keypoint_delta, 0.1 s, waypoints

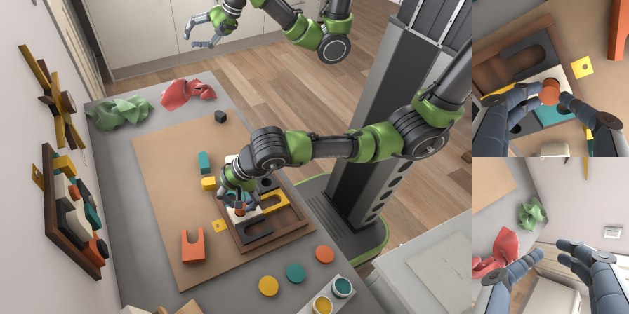R -144 459 897, -87 50 1, -50 -87 1, 17, tips 0 -17 145, 12 16 146, -12 17 147. L 4 684 424, 4 100 0, -100 4 9, 22, tips 0 20 144, 12 -19 146, -12 -19 146. Base. Camera 1542, -1 76 65, 100 1 0

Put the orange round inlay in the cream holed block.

R500500500497496501502504501t500501500i500500500m500500500 L501514499513500500483501503t500492497i500507498m500506498 B500499500
